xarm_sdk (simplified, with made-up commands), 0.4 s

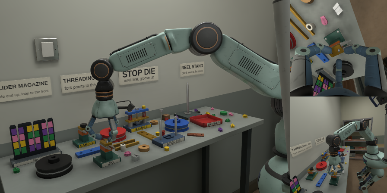R 449 435 92, 3 -1 -100, -33 94 -2, 34, tips 0 -27 132, 21 12 133, -22 13 132. Base. Camera -243 922 414, 70 -69 -20, -71 -70 -4
arm.set_servo_cartesian([449.1, 434.9, 92.0, -179.0, 1.6, -160.5])
arm.set_gripper_position(205)
arm.move_thumb(0.0, -26.5, 131.9)
arm.move_index(20.5, 12.0, 133.2)
arm.move_middle(-21.5, 13.1, 131.7)
base.move(0.0, 0.0, 0.0)

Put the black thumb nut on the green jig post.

arm.set_servo_cartesian([449.0, 434.7, 125.1, -179.0, 1.5, -160.4])
arm.set_gripper_position(218)
arm.move_thumb(0.0, -26.5, 132.9)
arm.move_index(22.9, 13.1, 132.8)
arm.move_middle(-22.6, 13.1, 132.7)
base.move(0.0, 0.1, 0.0)
